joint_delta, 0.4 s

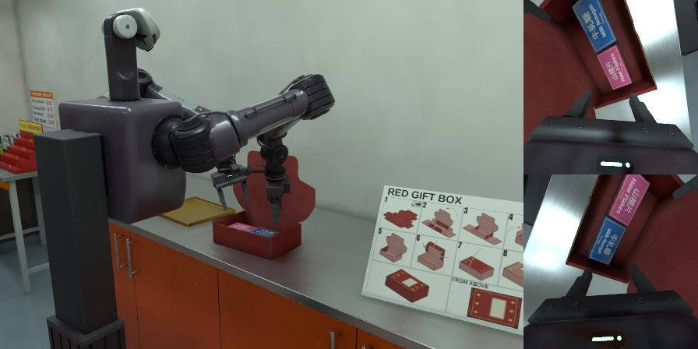R joints 112 29 -123 102 -55 6 40, 522 -97 129, 19 11 -98, 83 52 22, 70. L joints 114 24 -126 101 -52 8 45, 523 82 129, 19 -10 -98, -83 51 -21, 70. Torso joints 838. Base. Camera -665 -1021 620, 75 62 -24, 63 -77 -2

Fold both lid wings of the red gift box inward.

R528652484608591384064500 L509661512613564356059500 B500500500
